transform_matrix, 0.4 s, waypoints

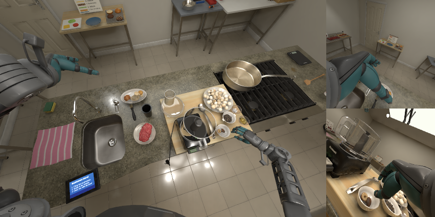R 449 -452 1095, 35 42 -84, 53 65 54, 34, tips 15 22 125, 21 71 125, 4 71 125, -13 71 122. L 473 344 1552, 62 -31 -72, -39 -92 5, 96, tips 15 12 123, 21 -106 124, 4 -106 125, -13 -107 122. Base. Camera 219 10 1850, 41 7 -91, 17 -99 0
right matrix: -0.772 0.533 0.347 0.449 0.636 0.648 0.419 -0.452 -0.002 0.544 -0.839 1.095; gripper: 0.034; thumb: 0.015 0.022 0.125; index: 0.021 0.071 0.125; middle: 0.004 0.071 0.125; ring: -0.013 0.071 0.122
left matrix: 0.676 -0.394 0.623 0.473 -0.250 -0.917 -0.309 0.344 0.693 0.053 -0.719 1.552; gripper: 0.096; thumb: 0.015 0.012 0.123; index: 0.021 -0.106 0.124; middle: 0.004 -0.106 0.125; ring: -0.013 -0.107 0.122
base: 0.000 0.000 0.000

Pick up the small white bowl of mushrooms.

right matrix: -0.772 0.533 0.347 0.449 0.636 0.649 0.417 -0.451 -0.003 0.542 -0.840 1.062; gripper: 0.022; thumb: 0.016 0.032 0.123; index: 0.021 0.065 0.124; middle: 0.004 0.068 0.125; ring: -0.013 0.069 0.122
left matrix: 0.676 -0.395 0.623 0.473 -0.250 -0.917 -0.310 0.344 0.693 0.053 -0.719 1.552
